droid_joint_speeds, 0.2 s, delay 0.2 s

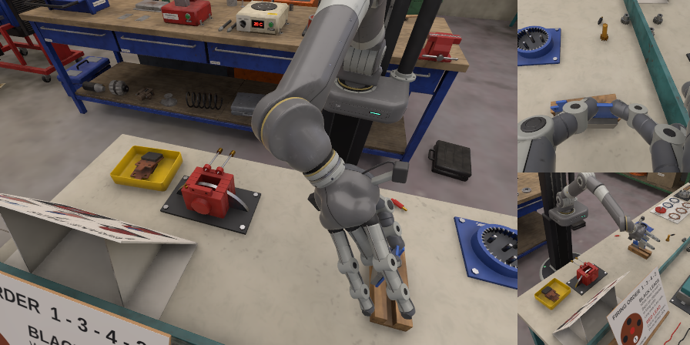R joints 6 42 1 71 25 88 -46, 744 149 194, 7 75 -66, 100 -7 3, 13, tips 0 -19 175, 30 101 174, 0 18 177, -30 101 174. Torso joints 733. Base. Camera 1037 27 610, -64 -27 -72, -38 92 0

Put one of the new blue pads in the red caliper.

[0.20, -0.41, -0.18, 0.57, 0.35, -0.36, 0.21, 1.00, 0.000, 0.000, 0.000, 0.000, 0.000, 0.000, 0.000, 0.000, 0.000, 0.000, 0.000, 0.000, 0.000, 0.000, 0.000, 0.00]
